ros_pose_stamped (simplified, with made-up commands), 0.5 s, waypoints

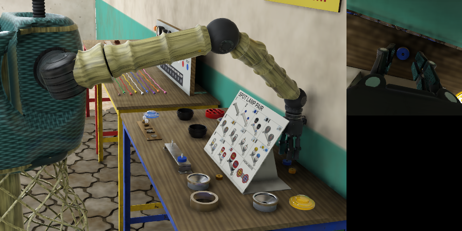R 936 -365 49, 0 0 -100, -23 -97 0, 52. Base. Camera -313 -1633 751, 46 83 -31, 88 -48 3
pose: {position: {x: 0.9361, y: -0.3654, z: 0.0488}, orientation: {x: 0.993, y: -0.115, z: -0.001, w: 0.001}}
gripper: {position: 0.0517}
base: {forward: 0.0000, left: 0.0000, turn_left: 0.000}

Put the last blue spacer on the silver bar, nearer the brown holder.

pose: {position: {x: 0.9356, y: -0.3619, z: 0.0214}, orientation: {x: 0.993, y: -0.116, z: -0.001, w: 0.001}}
base: {forward: -0.0001, left: 0.0000, turn_left: 0.000}
